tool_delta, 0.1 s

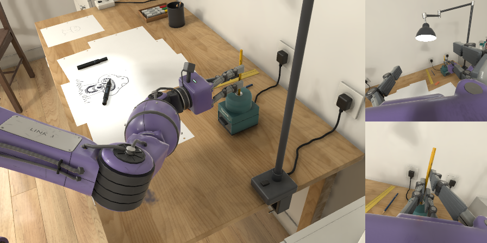R 108 573 798, 87 0 49, 49 0 -87, 7. L -415 235 870, 98 7 19, 20 -2 -98, 128. Camera 768, -5 68 73, 100 8 0

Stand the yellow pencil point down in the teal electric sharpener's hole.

R495500500500500500493 L500500500
